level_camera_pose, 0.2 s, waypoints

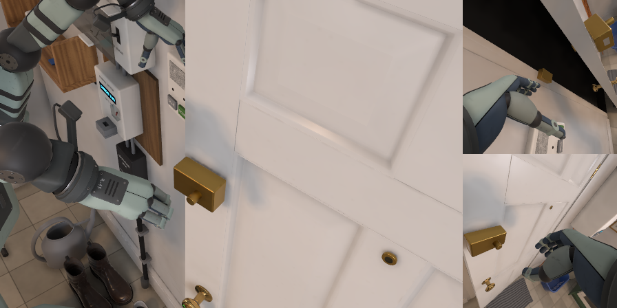R -87 541 421, 19 91 38, 95 -7 -30, 43, tips 13 12 105, 18 67 106, 3 68 105, -10 67 102. L -89 542 766, 0 100 0, -99 0 11, 81, tips 13 10 103, 18 -89 104, 3 -89 105, -11 -90 102. Camera 2087, 5 71 70, 100 -7 0
R478635355519591538595493470043t500500500i500500500m500500500r500500500 L478635442500600500401500511081t500500500i500500500m500500500r500500500

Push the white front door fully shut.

R483638357528583548592491462033t500501500i500498500m500498500r500497500
